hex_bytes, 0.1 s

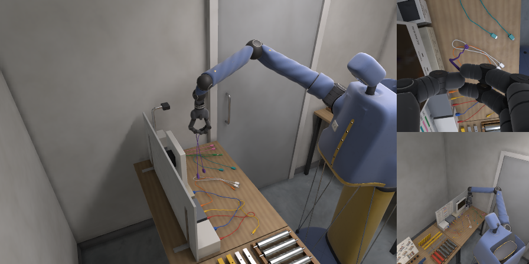R -18 1007 1480, 0 100 -2, 99 1 16, 0, tips 0 -9 159, 15 5 160, -15 5 160. Base. Camera 1389, -2 56 83, 100 3 0

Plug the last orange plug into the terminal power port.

7D48207C0800800800FFF800800800800800800800800800800800800
